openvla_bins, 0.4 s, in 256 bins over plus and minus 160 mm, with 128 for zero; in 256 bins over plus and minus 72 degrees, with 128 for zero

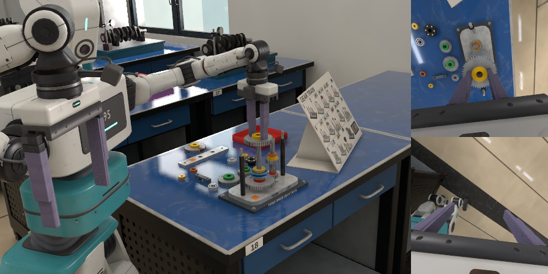R -198 93 753, 6 94 34, -34 34 -88, 128. L 165 -10 1517, 6 94 35, 64 23 -73, 39. Base. Camera 731, -6 -94 -34

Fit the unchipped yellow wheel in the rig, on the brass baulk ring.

128 128 128 128 128 128 255 130 158 139 128 128 128 57 128 128 128
